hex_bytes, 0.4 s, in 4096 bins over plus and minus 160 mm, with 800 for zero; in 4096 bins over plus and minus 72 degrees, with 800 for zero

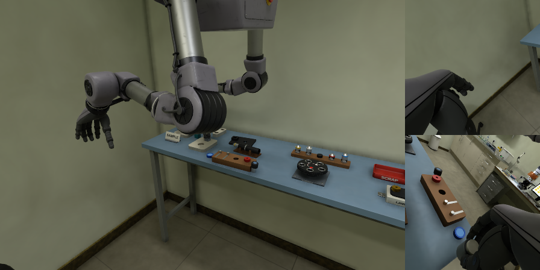R 6 470 1166, 0 100 0, -9 0 -100, 25, tips 16 27 124, 22 67 125, 5 67 124, -12 43 56, -28 40 51. L -348 305 744, 0 100 1, 74 1 -67, 96, tips 15 12 123, 26 -105 124, 5 -106 125, -16 -106 122, -40 -102 103. Base. Camera 561, -2 37 93, 100 4 0

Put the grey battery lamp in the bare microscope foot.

69965E8BA8008055B0E41800800800800800800800800800800800800800800800800800800800800800000800800800800800800800800800800800800800800800800800800
